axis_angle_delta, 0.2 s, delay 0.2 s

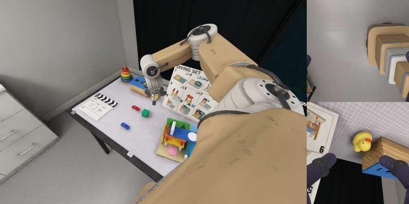R 418 -494 888, 33 -47 -82, 83 56 0, 59, tips 0 -38 146, 0 38 146. L 405 356 1135, 0 0 -100, 0 -100 0, 126, tips 0 75 146, 0 -74 147. Base. Head -50 45. Camera 76 -63 1374, 45 -54 -71, -77 -64 0

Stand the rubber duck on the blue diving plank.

right position: -0.1 0.0 0.0; rotation: 0.07 -0.97 0.21 0.1; gripper: 5.9; thumb: 0.0 0.0 0.0; index: 0.0 0.0 0.0
left position: 0.0 0.0 0.0
base: 3.1 0.0 1.3
head: 0.2 0.0
